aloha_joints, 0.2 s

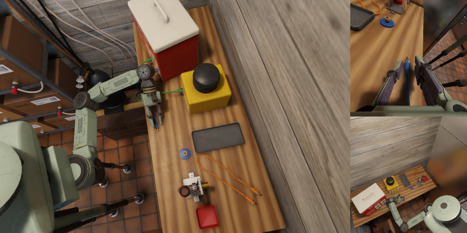R joints -83 82 73 101 40 103 57, 579 106 915, -27 -75 -60, -95 11 28, 30. Torso joints 580. Base. Camera 612 -224 1767, 7 34 -94, 89 -44 -9
[-1.445, 1.426, 1.280, 1.759, 0.704, 1.806, 0.993, 0.25, 0.580, 0.000, 0.000, 0.000]

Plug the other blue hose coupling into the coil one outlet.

[-1.450, 1.411, 1.292, 1.765, 0.722, 1.800, 1.001, 0.25, 0.580, 0.000, 0.000, 0.000]
